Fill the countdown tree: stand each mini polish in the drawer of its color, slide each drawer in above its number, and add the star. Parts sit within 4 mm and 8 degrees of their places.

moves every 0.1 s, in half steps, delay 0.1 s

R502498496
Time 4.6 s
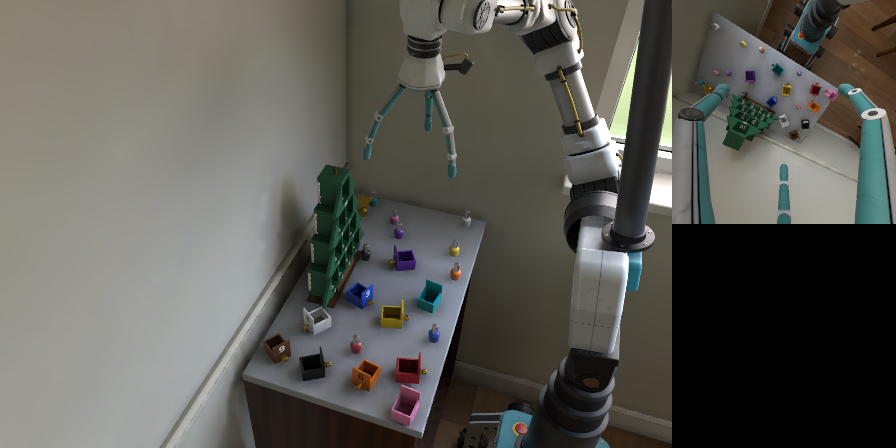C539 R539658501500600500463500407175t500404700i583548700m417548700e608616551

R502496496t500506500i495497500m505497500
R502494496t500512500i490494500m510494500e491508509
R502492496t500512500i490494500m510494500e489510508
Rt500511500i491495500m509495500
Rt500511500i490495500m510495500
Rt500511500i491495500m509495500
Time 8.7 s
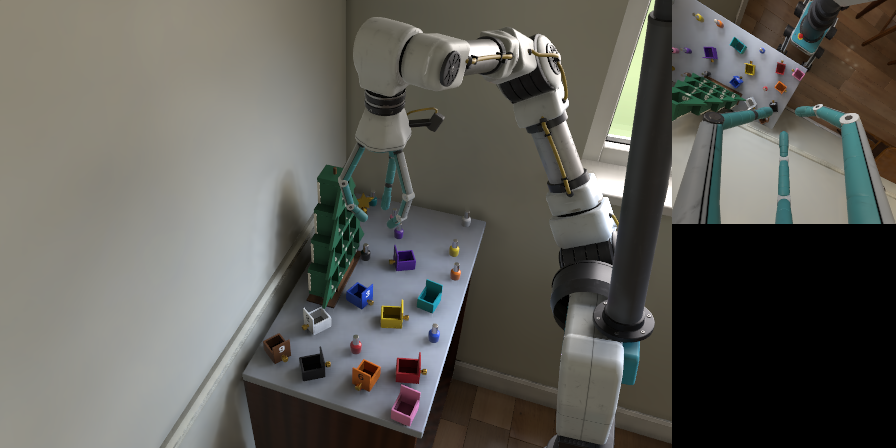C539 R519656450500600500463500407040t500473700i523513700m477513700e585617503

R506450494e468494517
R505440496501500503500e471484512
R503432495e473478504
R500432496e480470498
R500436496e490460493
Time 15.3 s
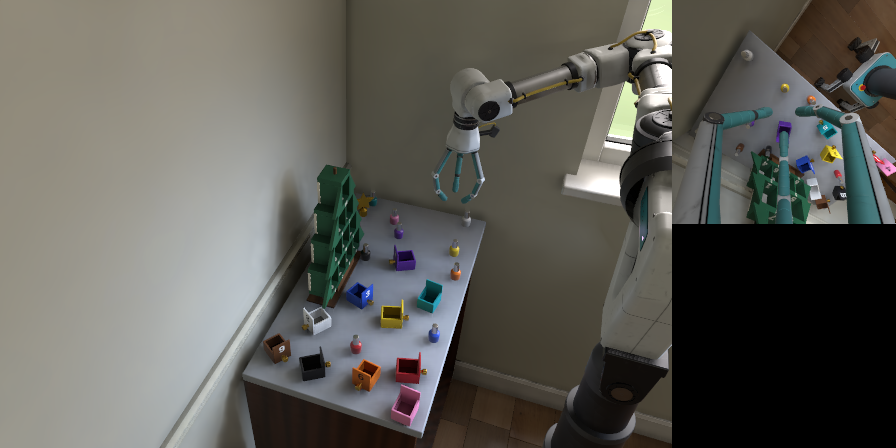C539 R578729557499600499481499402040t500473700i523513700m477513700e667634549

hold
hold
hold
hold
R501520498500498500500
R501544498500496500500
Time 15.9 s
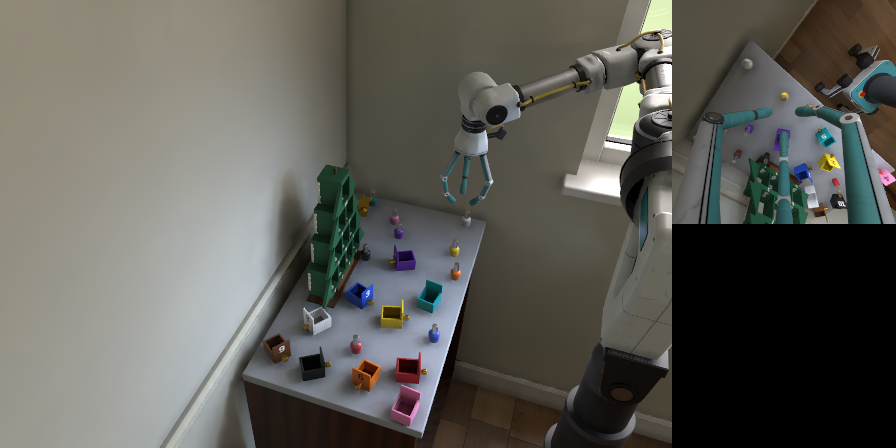C539 R580731557500600500481500402040t500473700i523513700m477513700e668633548

R502580496501488498500
R500604496500478500500
R502610496500462500500
R502602496502450501500
R502586496502454501500
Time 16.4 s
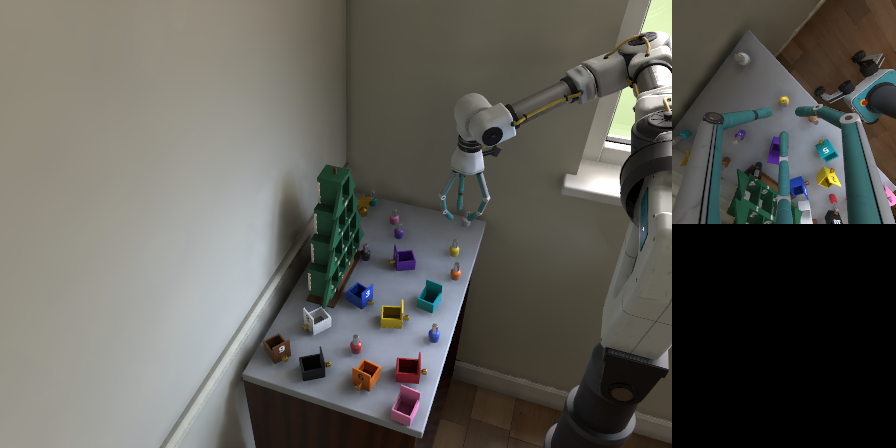C539 R579750557501600500500500400040t500473700i523513700m477513700e662637550

R502568496502464501500
R502542496
R502520496
R502506496
R502500496500498500500
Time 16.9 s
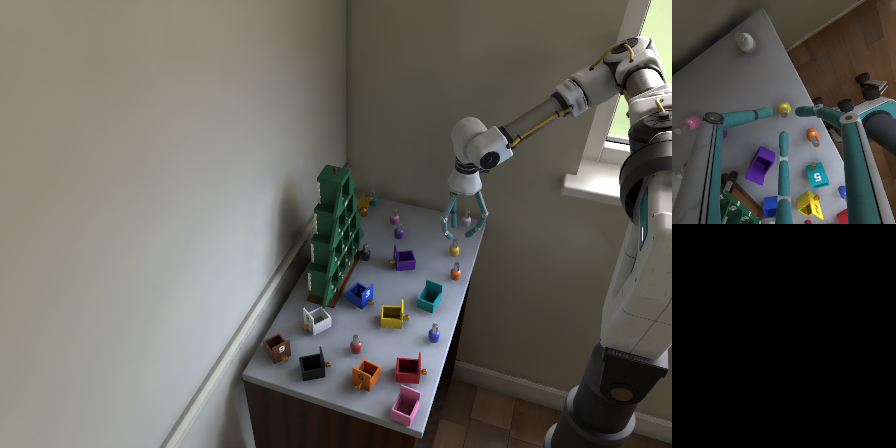C539 R580759557500600500516500401040t500473700i523513700m477513700e658639551

hold
hold
hold
R499520497t500506500i495497500m505497500
R499540497
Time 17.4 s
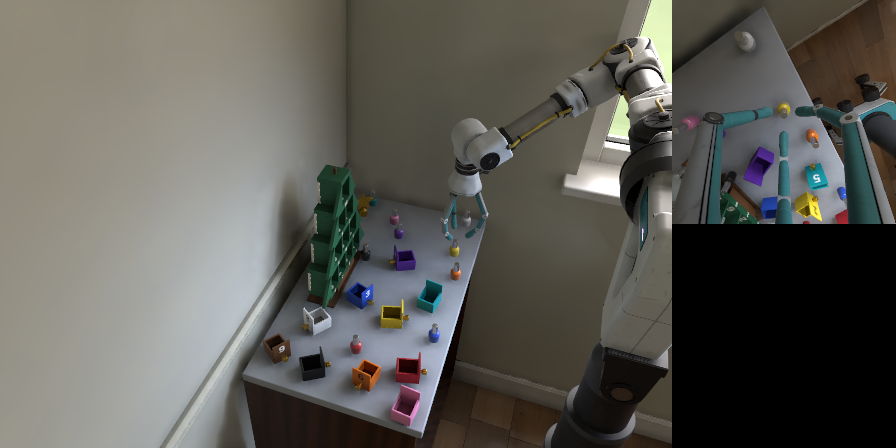C539 R580760557500600500516500401038t500475700i522513700m478513700e658639551

R499548497t500506500i495497500m505497500
R501538498t500506500i495497500m505497500
R502522496t500506500i495497500m505497500
Rt500506500i495497500m505497500
Rt500506500i495497500m505497500
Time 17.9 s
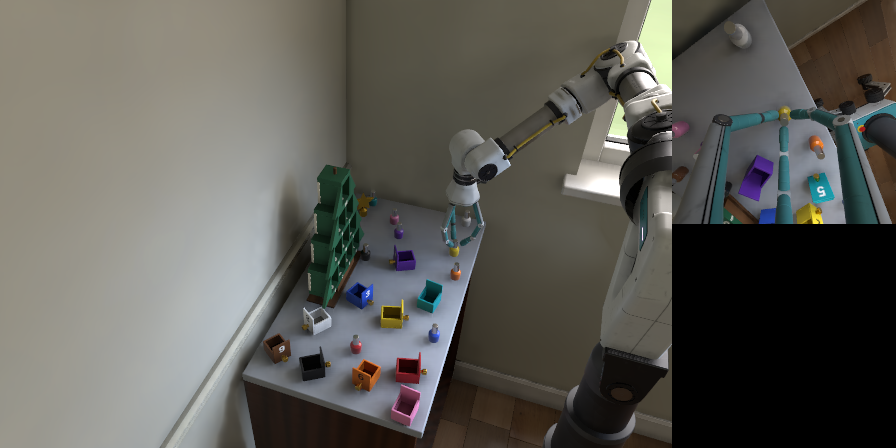C539 R579768557500600500516500401017t500486700i513508700m487508700e655642551

Rt500506500i495497500m505497500
Rt500502499i498499499m502499499
Rt500505498i494496497m507496497
Rt500509496i489494495m512493495
Rt500510496i488493495m513493495
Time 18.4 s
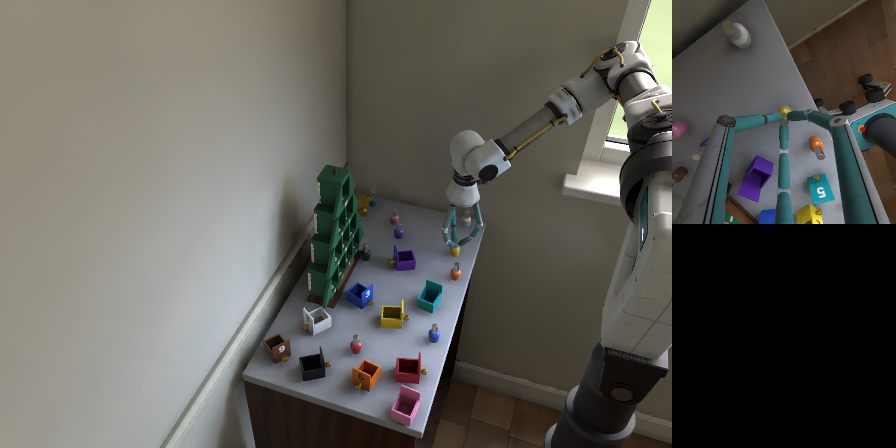C539 R580768557500600500516500401010t500490699i510506699m490506699e655642551

Rt500509497m512493495
Rm512492495
R501486498
R501470498
R500442496
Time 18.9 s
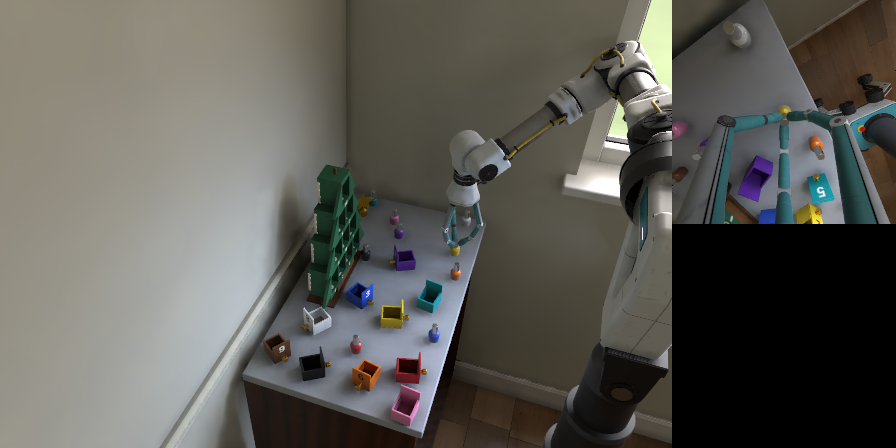C539 R579766557500600500516500401009t500490699i510506699m490506699e655641551

R497414494500502500500
R485402478500508500500
R465412451501518498500
R445436425501526498500
R430462406501532498500
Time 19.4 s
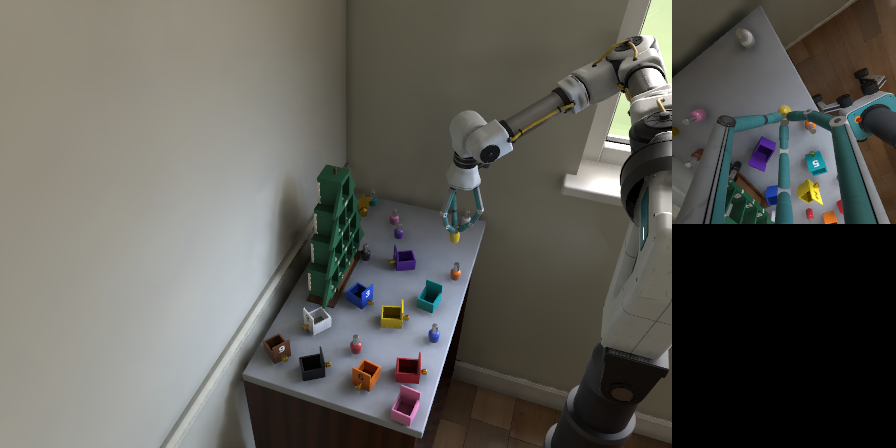C539 R573750549501600500506500400009t500490699i510506699m490506699e658638551

R424482397500536500500
R419490393500538500500
R420496391498538499500
R420496391498538499500
R420496391500538500500e402530500
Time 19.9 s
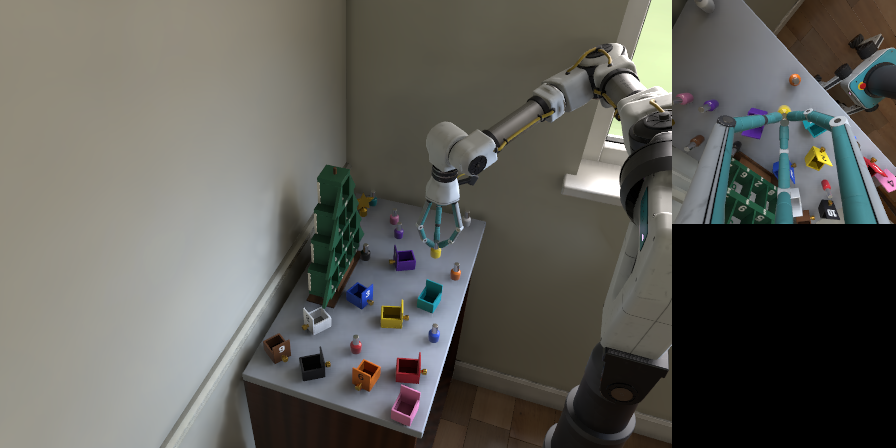C539 R559748530501600500482500402009t500490699i510506699m490506699e641645553

R420496391499538502500i488495496e403528495
R420496391499538502500e397526490
R420496391499538502500e396534482
R421498394500538500500e396534478
R425504398500536500500e399534473
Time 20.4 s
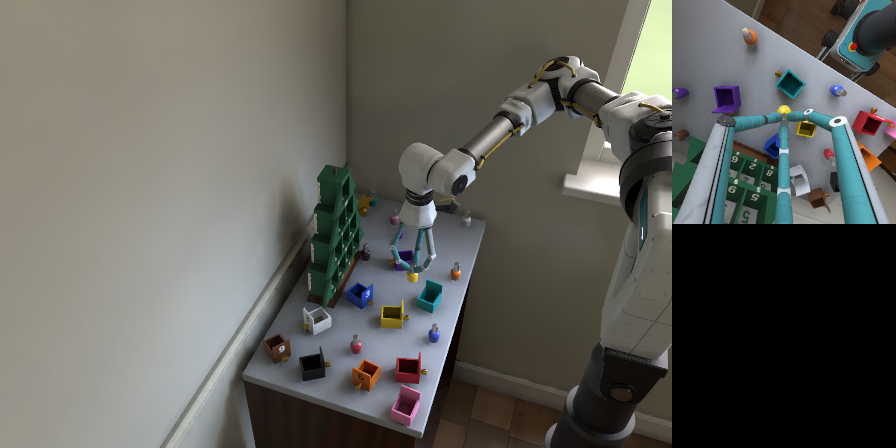C539 R540748507501600500454500411009t500490699i510506699m490506699e619651551

R437512414500532500500
R456522438499522502500
R475524462
R490516481499506502500
hold
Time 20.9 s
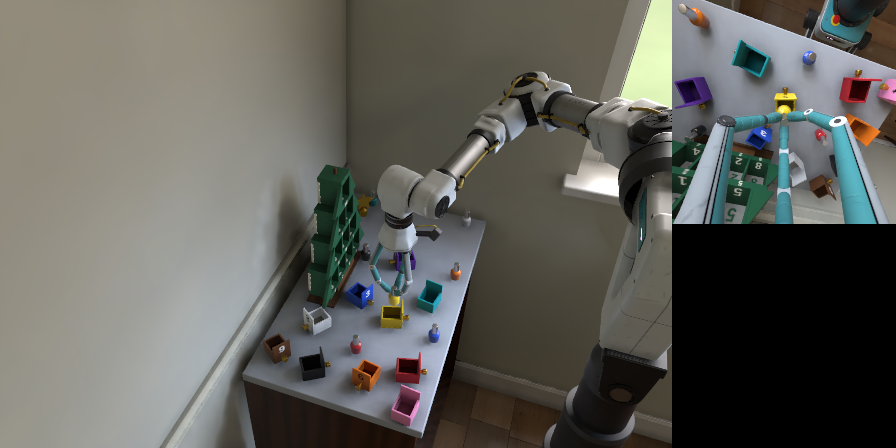C539 R533752497501600499444500417009t500490699i510506699m490506699e606657546

hold
hold
R501498498502500501500
hold
hold
R502498496
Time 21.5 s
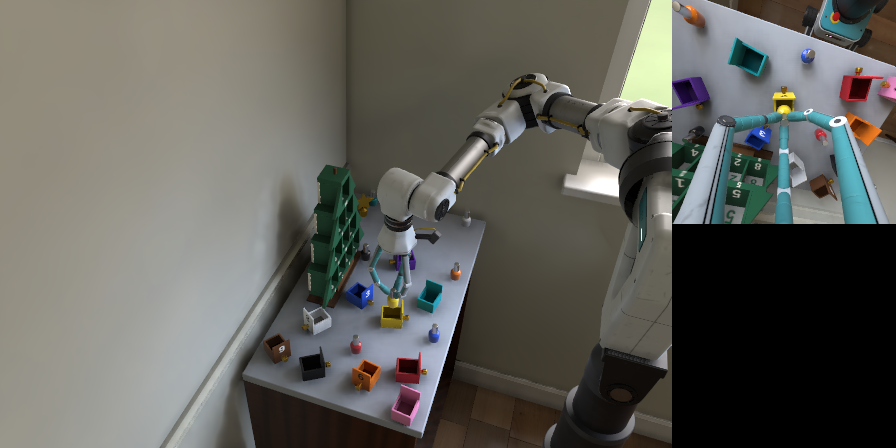C539 R532752497500600500443500418009t500490699i510506699m490506699e606657546

R502500496t500508498i489493496m513493495
R504512497
R503528499
R503544499499500502500
R503556499
R504554497501500503500
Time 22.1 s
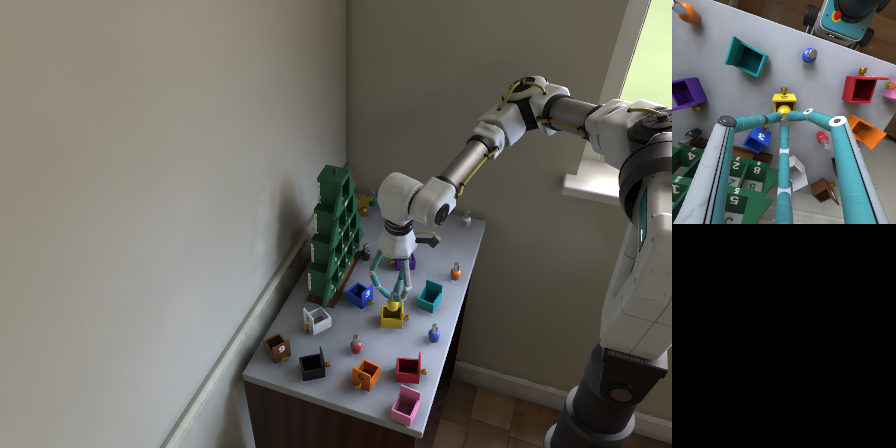C539 R533759497500600499443499418009t500490699i510505699m490506699e606660545

R501546498
R502536496
R501526498
hold
R501506498
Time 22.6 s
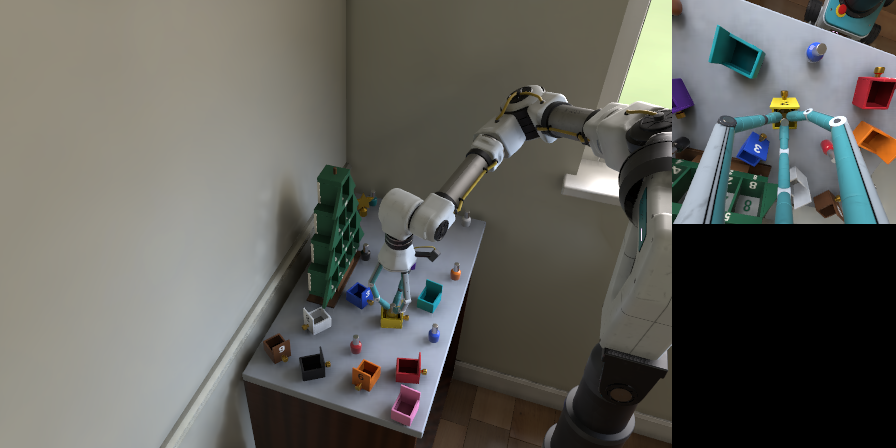C539 R533766497499600500443499418009t500490699i510505699m490506699e606664544

hold
Rt500508497i488495496m512492495
hold
hold
R501498498500498500500t500504499i494497498m506496498
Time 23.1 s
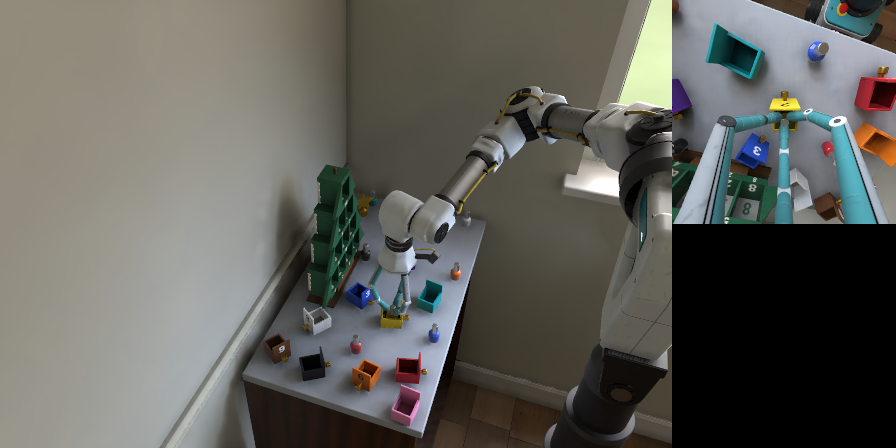C539 R533767497499600500443499418009t500490699i510506699m490506699e606664544

R501498498500496500500t500500501i500499500m501500500
Rt500499500i501500500m499501500
Rt500499500i501501500m499501500
Rt500498500i502501500m498501500
Rt500497500i502501500m498501500
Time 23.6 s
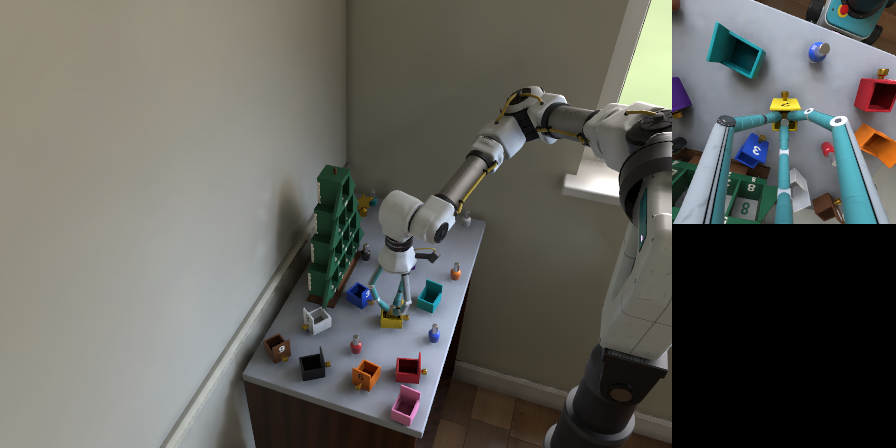C539 R533767497499600500445499417014t500488700i512507700m488507700e606664544

Rt500496500i503502500m497501500
Ri502501500m499501500
Rt500498500
R502486496
R502470496
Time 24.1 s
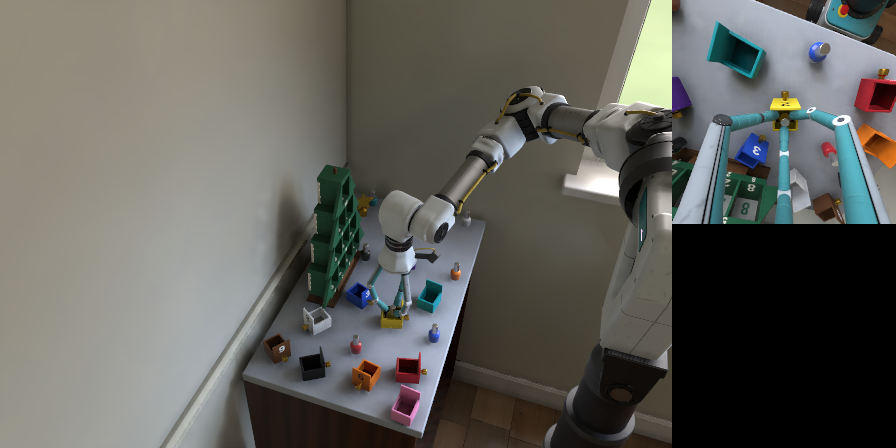C539 R533767497499600500445499417020t500484700i514508700m486509700e606664544

R501448510500506500500
R505434532500516500500
R507438563500532500500e537456524
R509458593501548498500
R514480612499560497500
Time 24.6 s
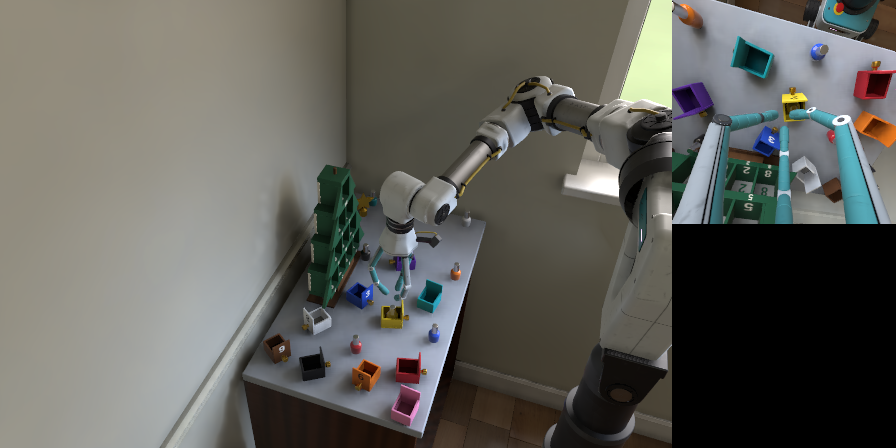C539 R534756508499600500430499429020t500484700i514508700m486509700e611657548

R515494624499564497500m499500500
R515498628500566500500
R515498628501566498500
R513500623501564498500
R513506619501562498500
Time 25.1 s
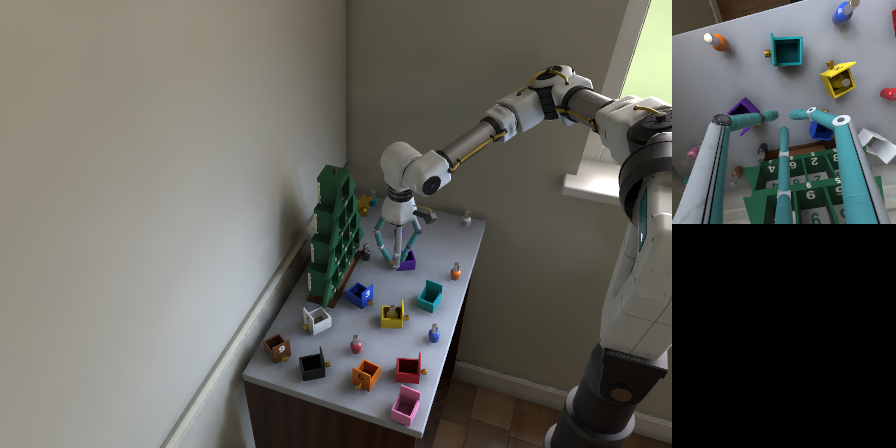C539 R537756534500600499405500467021t500484700i514508700m485509700e621654551

R511516597500550500500
R510524567502536501500
R506524535502520501500
hold
hold
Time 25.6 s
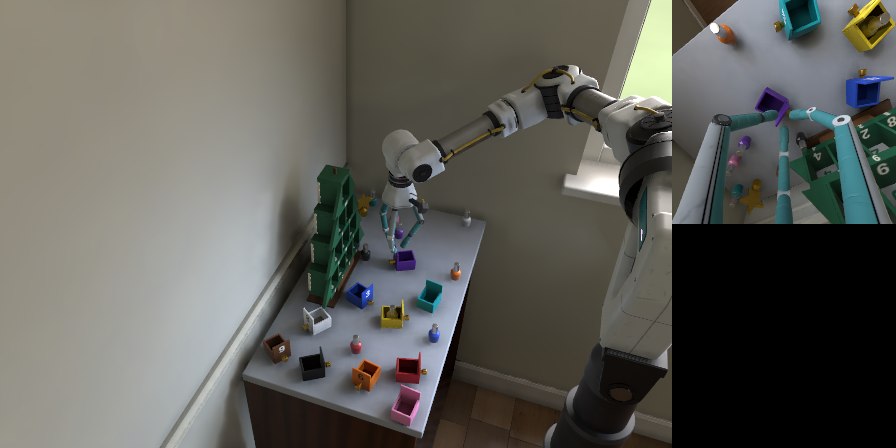C539 R538761545500600499401500488021t500484700i514508700m485509700e624655551

R501500498
hold
hold
R500508496e496496500
R500520496
R501530498500502500500
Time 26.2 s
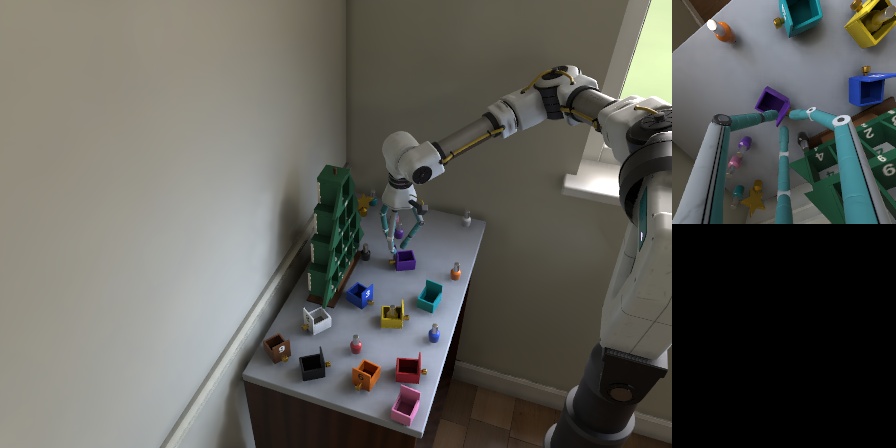C539 R538762545500600500401500488021t500484700i514508700m485509700e623655551

R501530498500504500500
R501522498
hold
hold
hold
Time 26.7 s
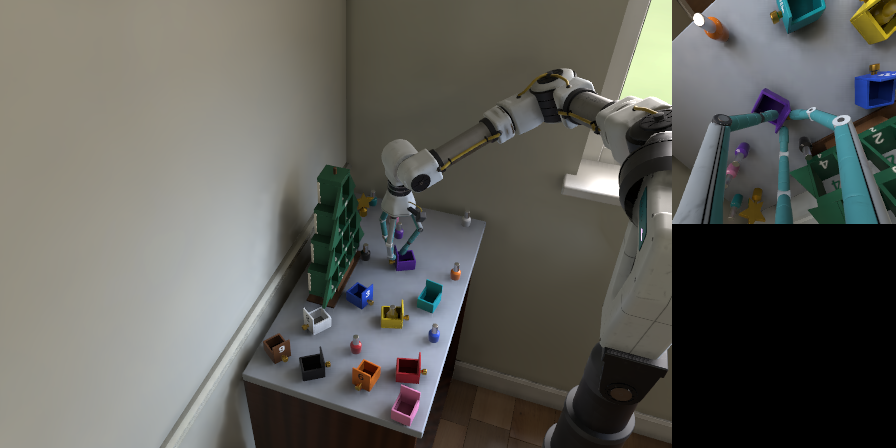C539 R538767545500600499401500489021t500484700i514508700m485509700e622656550

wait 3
R501496498
hold
hold
R501496498500498500500t500506500i496497500m505497500
R501496498500496500500
Rt500506500i495497500m505497500
Rt500506500i495498500m505497500
Rt500506500i495498500m505497500
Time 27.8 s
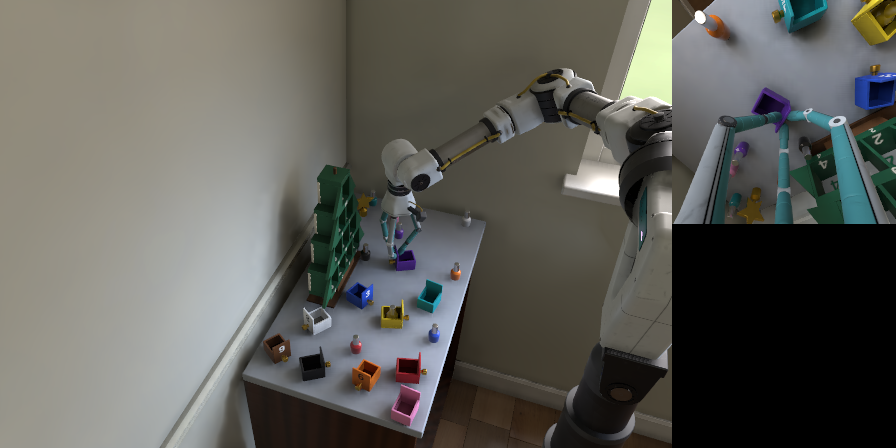C539 R538766546500600499401500488007t500491700i509505700m491506700e622656550

Rt500500499i500499500m505497500
Rm506496499
Rt500510496i492494496m507494496
Rt500517495i483490493m514491493
Rt500521493i479487490m518488490
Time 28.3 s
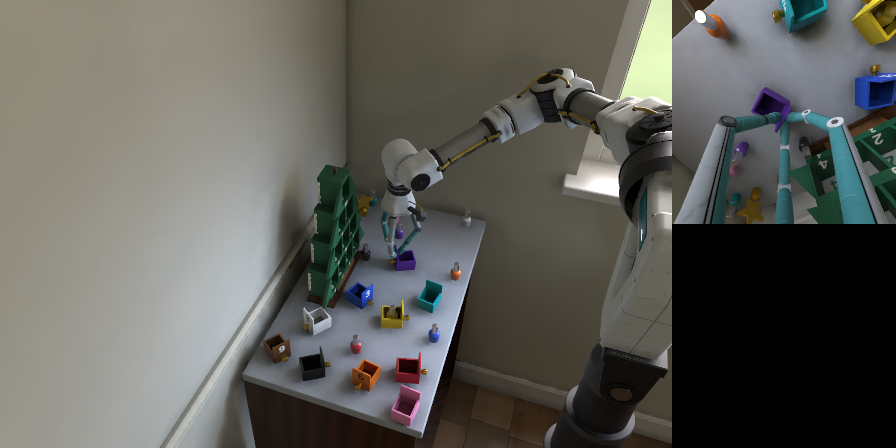C539 R538766546500600499401500488001t500492699i505505699m496505699e622656550

Rm518486490
Rt500518493i482486491
R504490497502496501500
R505478498502492501500
R510472503502480501500
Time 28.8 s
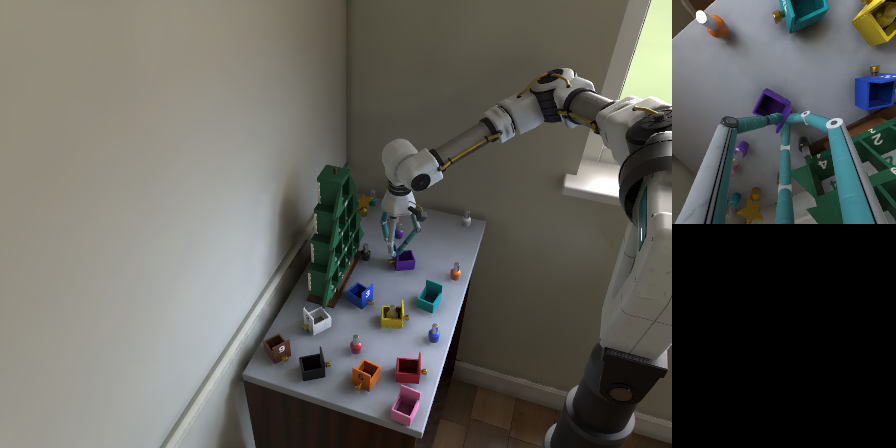C539 R538765546500600500401500485000t500493699i505505699m497505699e623656550

R515478506500462500500
R522488510501446498500
R527494512501438498500
R531496514500434500500m517485491
R534496514500432500500
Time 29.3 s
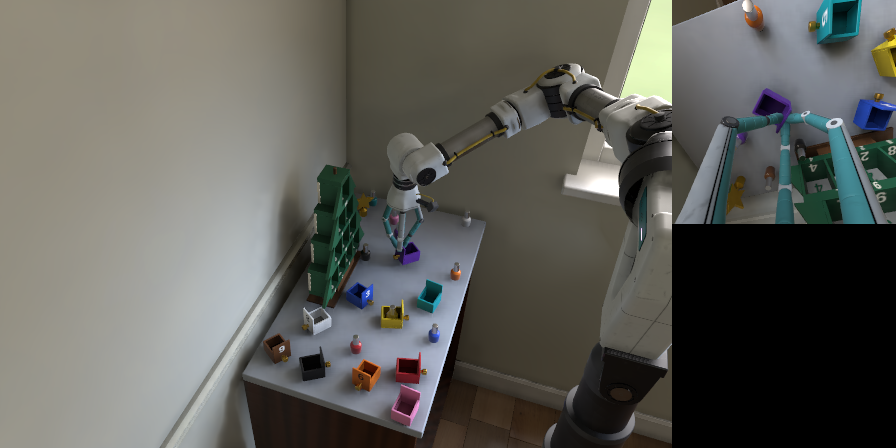C539 R542763548500600500412500453000t500493699i505505699m497505699e627653551

R534498514500432500500
R534498516500432500500
R534498516500432500500
R537496520500432500500i483485491
R538496518500432500500
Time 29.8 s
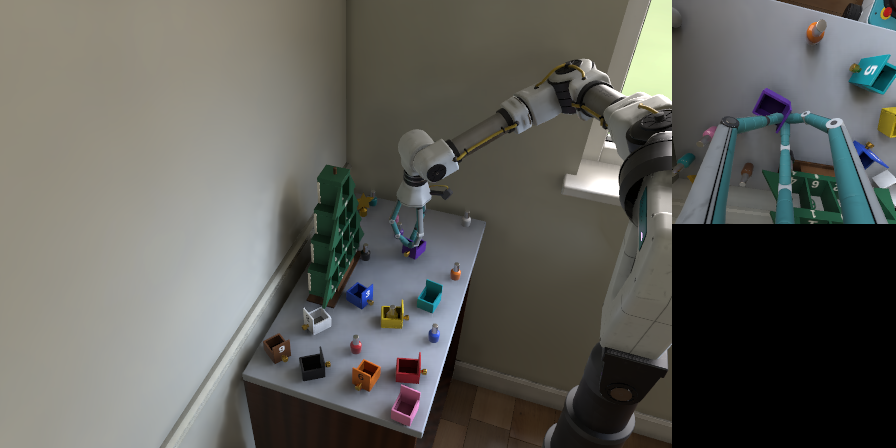C539 R550763552500600500448500415000t500493699i505504699m497505699e633651552

R539496521500432500500m516484491e528482504
R539498521500432500500e528480504
R539498525500432500500
R539496525500434500500
R535498523500438500500
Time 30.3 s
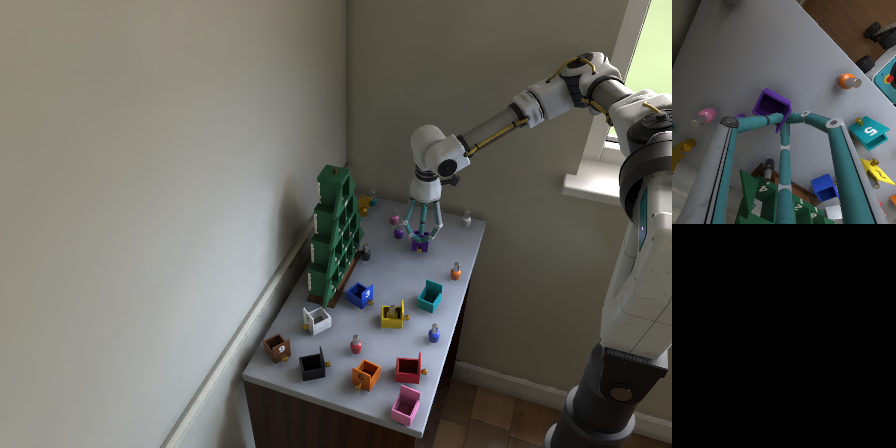C539 R557763557500600500489500401000t500493699i505504699m496504699e639648553

R529504518502450501500
R519518510502468501500
R511522506501484498500
hold
R501506498500498500500
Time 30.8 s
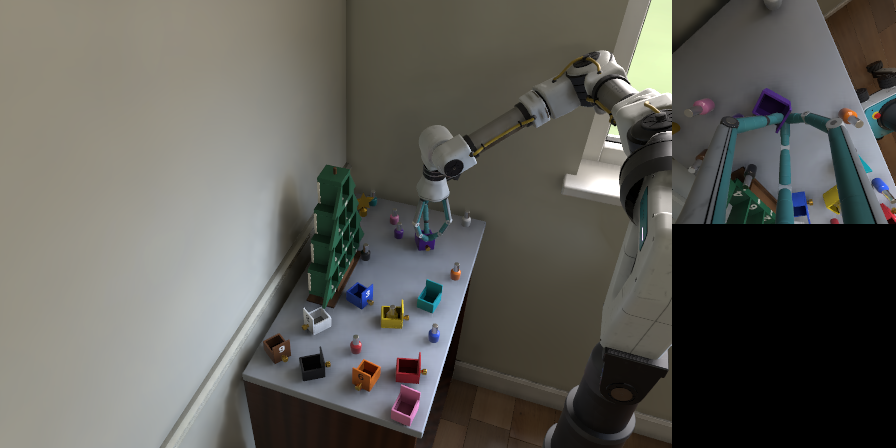C539 R561766560500600500511500401000t500493699i505504699m496504699e640648553

hold
hold
hold
R501498498500496500500t500514495i488488494m512488494
Rt500505498i496496498m504496498
R501498498500496500500t500499500i501500500m499500500
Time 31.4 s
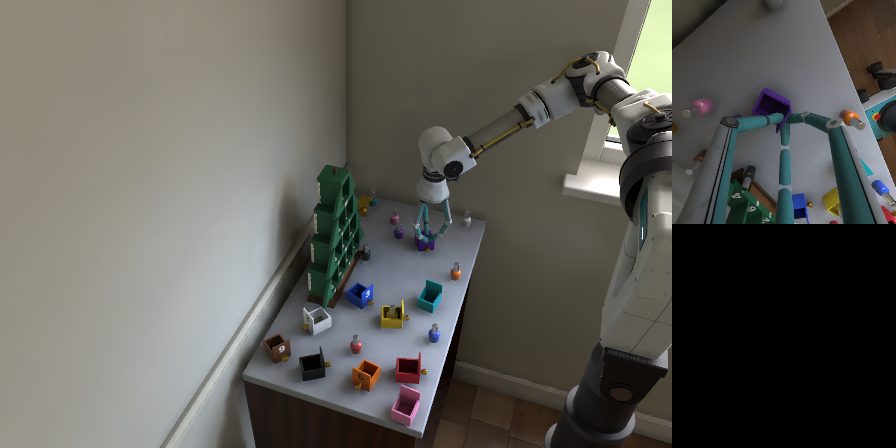C539 R561767560500600500513500401001t500493700i505505699m496505700e640648553

Rt500499500i501500500m499500500
Rt500499500i501500500m498501500
Rt500498500i502501500
Rt500495500i505502500m494503500
R502496496t500492500i509504500m491503500
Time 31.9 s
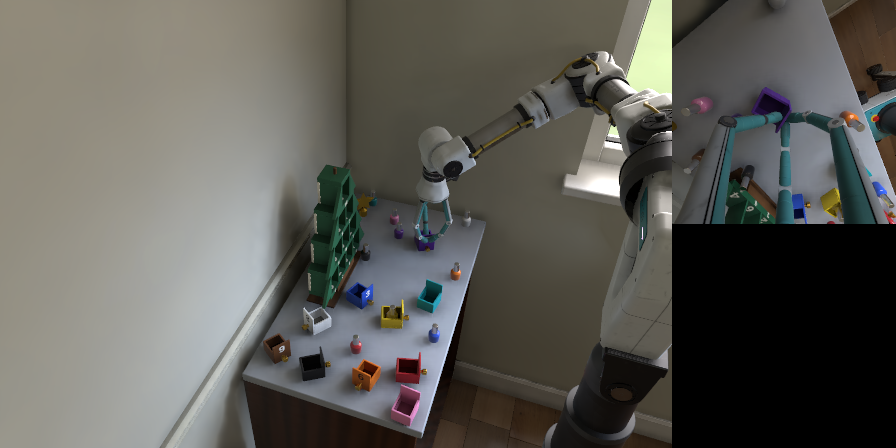C539 R560767560500600500514500401009t500488700i509507699m493507700e640648553

Rt500498500i502500500m497500500
R499484497t500498500i503501500m497500500
R497464501t500494500i506503500m493503500
R480448516502502501500t500488500i511506500m489506500
R454442539
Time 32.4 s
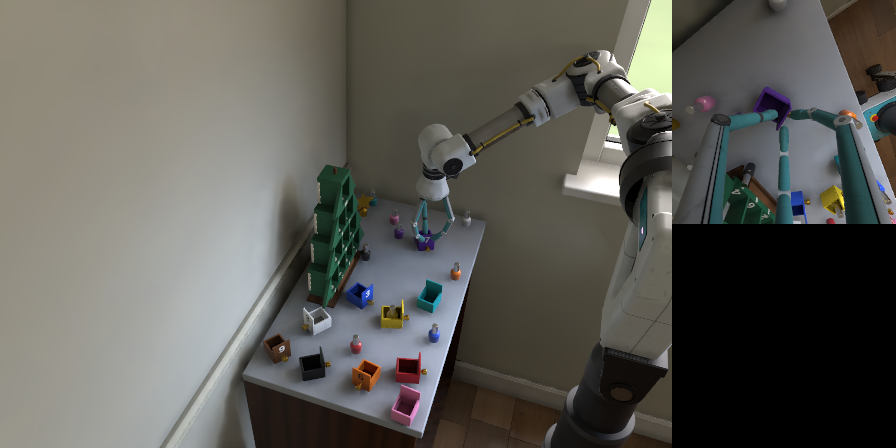C539 R559762561500600500514500401036t500475700i521513699m479512700e641647553

R429450560500500500500
R413464573500496500500
R419486565
R441508550501496498500e422516492
R467516528
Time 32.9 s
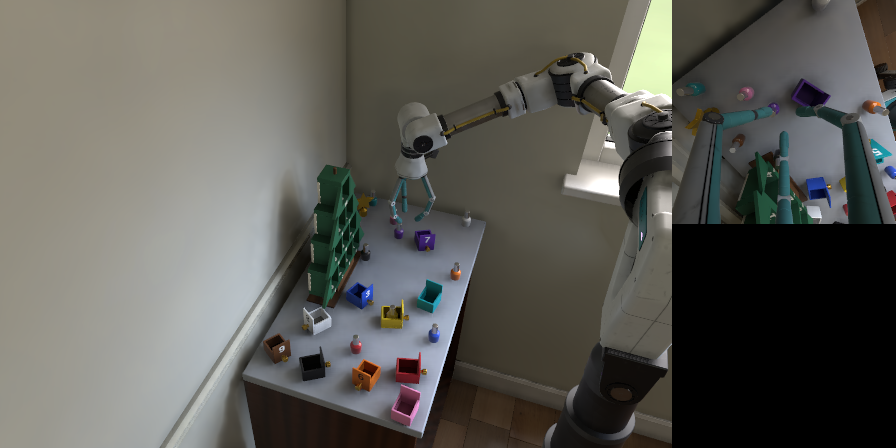C539 R545758574500600500515500401041t500473700i523514699m477513700e628649552

R484512512
hold
hold
hold
R502500496t500501500m501499500
R502520496t500506500i496497500m505497500
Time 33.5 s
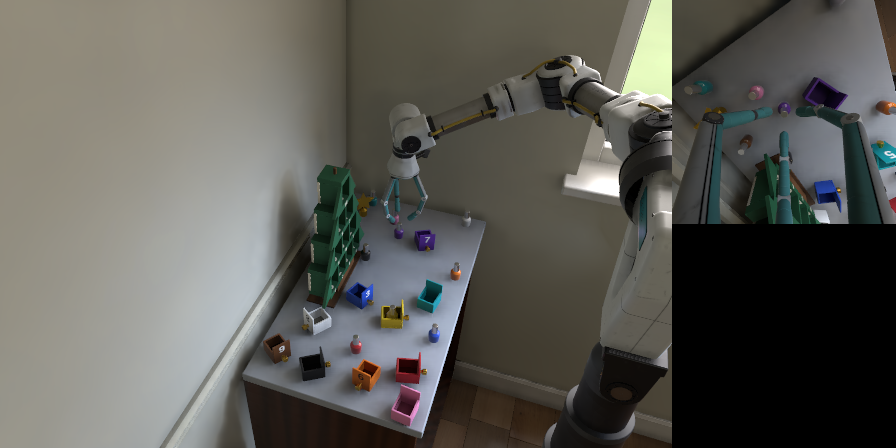C539 R543759576501600500516500401041t500473700i523514699m477513700e624649552

R502540496
R501546498t500506500i496497500m505497500
R501538498t500506500i496498500m505497500
R501520498t500506500i496498500m505497500
Rt500506500i496498500m505497500
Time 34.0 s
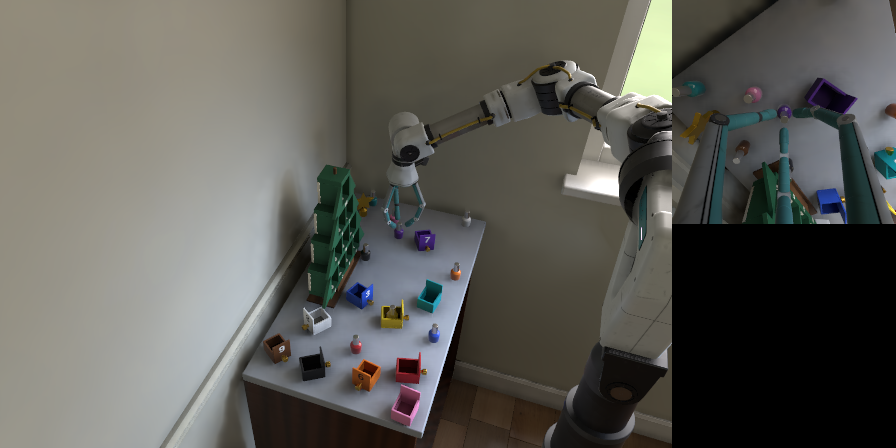C539 R543767576501600500516500401022t500484700i517510699m485508700e622653551

Rt500506500i496498500m505497500
Rt500506500i496498500m505497500
Ri496498500m504497500
Rt500501500i496498500m501499500
Rt500504498i496498498m505497497
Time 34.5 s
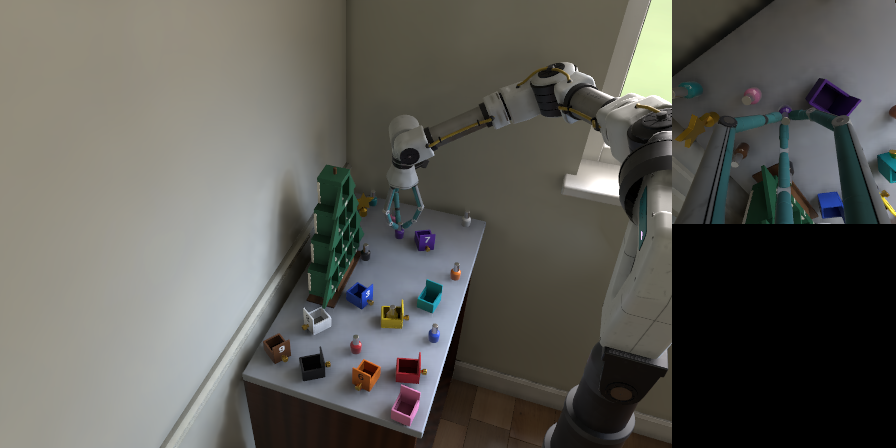C539 R543768576500600500516500401011t500490700i513507700m490505700e622653551

Rt500509496i491495496m510494495
Rt500510496i490494496m512494495
Rt500508497m511494496
R502488496i490493496
R502472496i489493496
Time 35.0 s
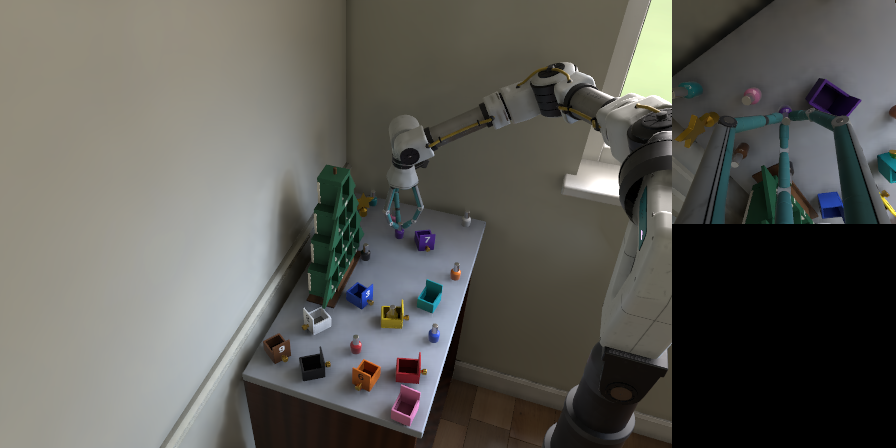C539 R543768576501600500516500401009t500492699i512507699m491505699e622653551

R502444496t500508498
R503416495m511493496
R518404487t500509497i488493495
R546408475500502500500m512493495
R572430464500504500500
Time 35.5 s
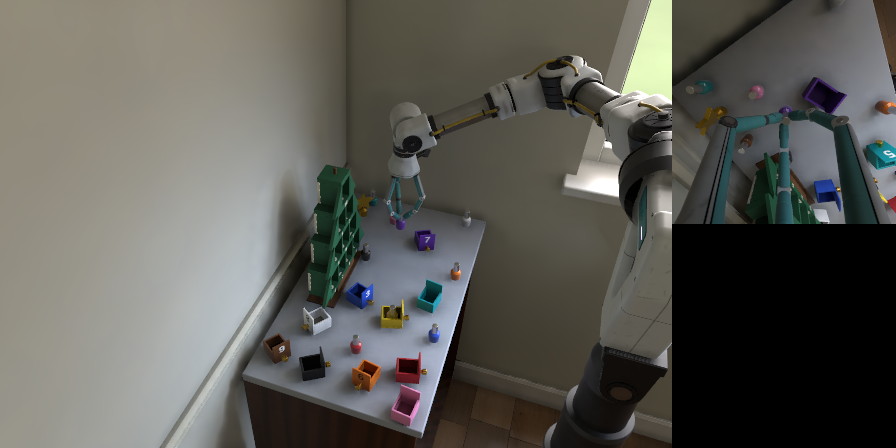C539 R545753574500600501515500401009t500492699i512507699m491505699e629647553

R588462454500506500500
R583492456
R562516465498504499500
R536522479
hold
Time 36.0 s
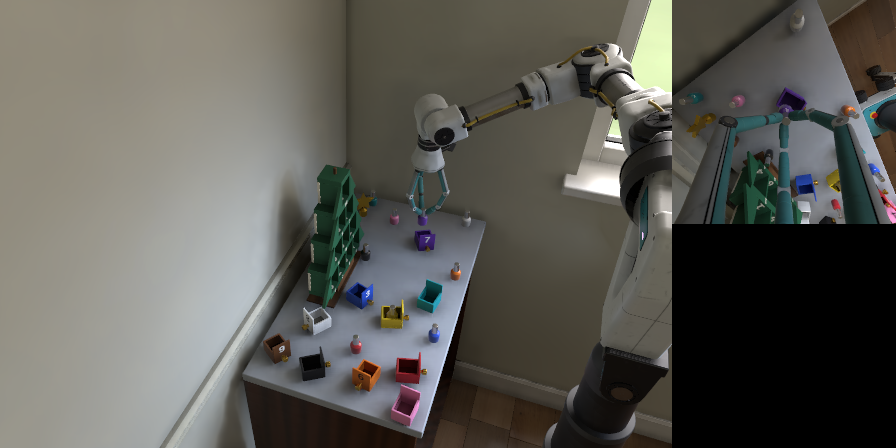C539 R559751567500600501512501401009t500492699i512507699m491505699e644643553

hold
hold
R502498496i488492495m513494495
hold
R501500498
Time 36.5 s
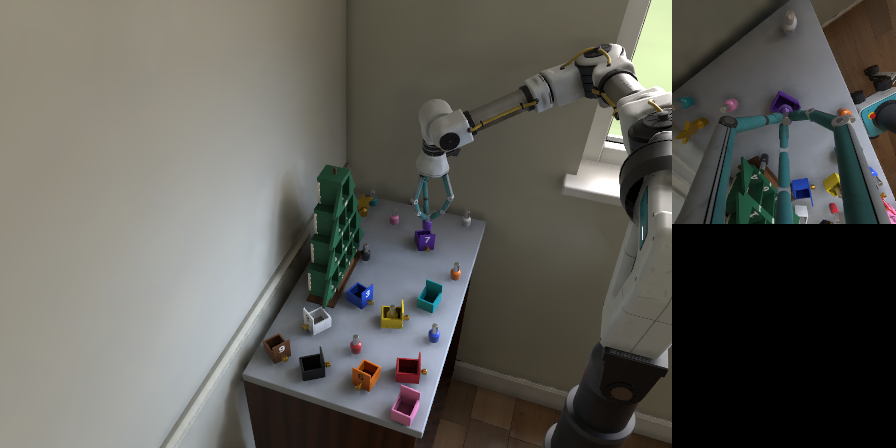C539 R560752567500600500512500401009t500492699i512507699m492505699e644643553

R499512497
R498526499497500501500
R498544499e479510500
R498556499
R498552499499500502500
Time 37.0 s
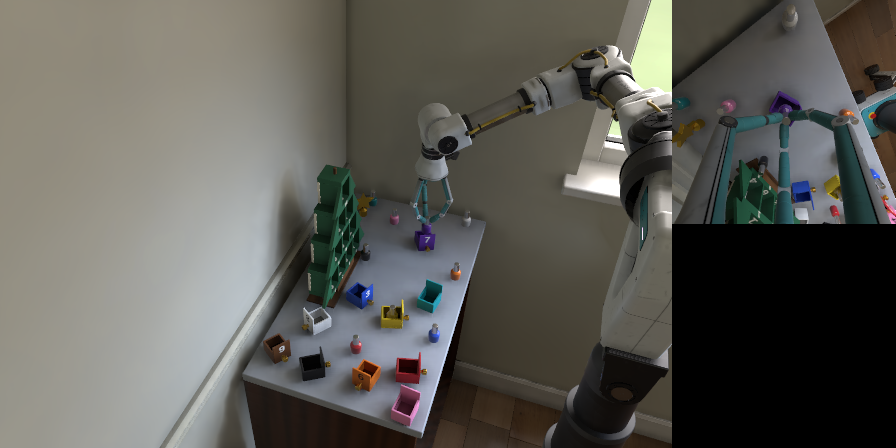C539 R560757567500600499512499401009t500492699i512507699m492505699e641645553

R499544497
R501534498
R501526498
R499516497
hold
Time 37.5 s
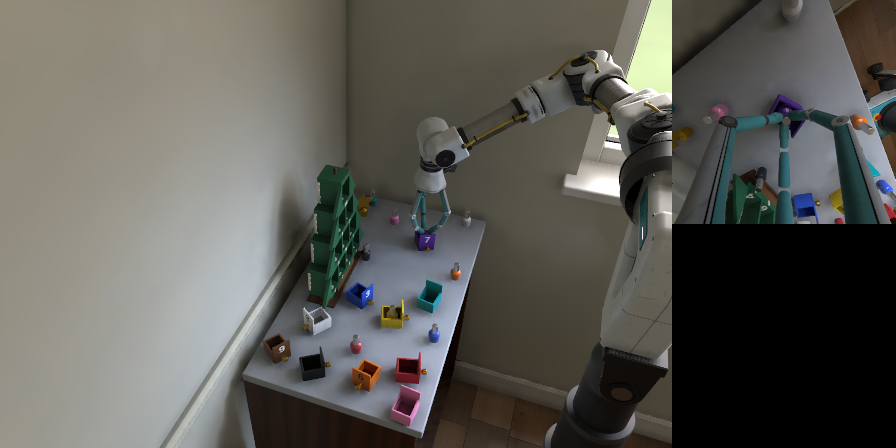C539 R559766567500600498512498401009t500492699i512507699m492505699e638648553

hold
hold
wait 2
R504498497500498500500t500504499i494496498m506497498
R504498497500496500500t500499500i500500501m500500501
Ri501500500m499500500
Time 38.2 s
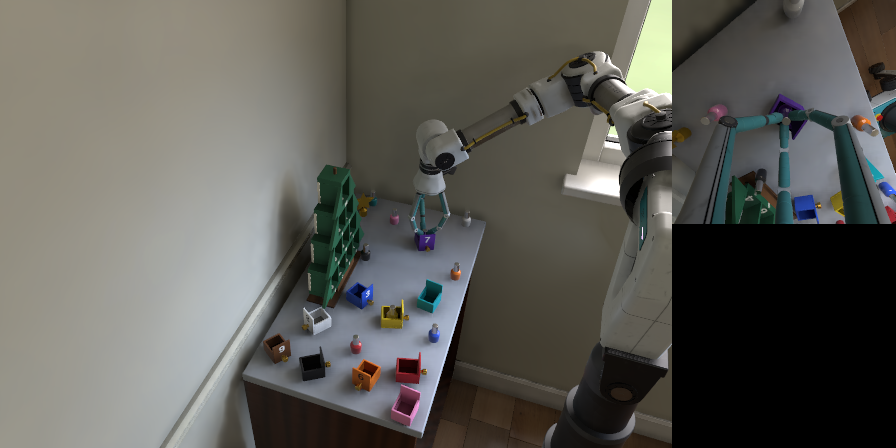C539 R559767567500600498513498401009t500491699i512507699m491505700e638648553

Rt500499500i501501500m499501500
Rt500498500i502501499m499501499
Rt500497500i502501500m498501500
Rt500496500i503502500m497502500
R499496497t500496500i501501500m497502500
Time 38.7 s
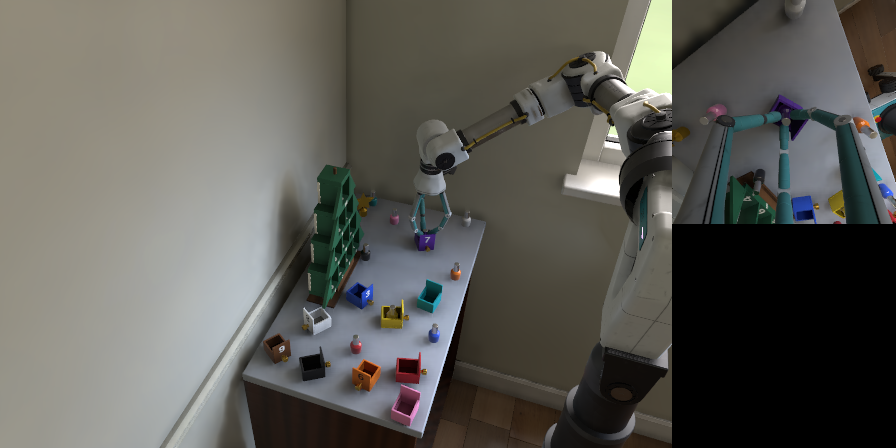C539 R559767567500600498514498401019t500486699i516510699m487508700e639648553

Rt500497500i500499500
Rt500498500i498499500
R499496497m499500500
hold
hold
R502476496t500494500i505502500m495503500
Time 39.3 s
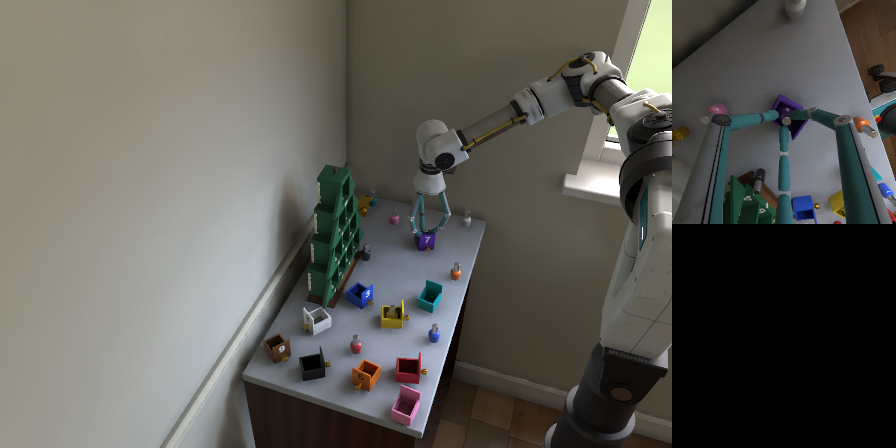C539 R559767567500600498514498401021t500483699i515509699m486508700e638648553

R498456499t500490500i509505500m491505500
R486436517
R467430539502498501500
R445446568
R431468586503498499500
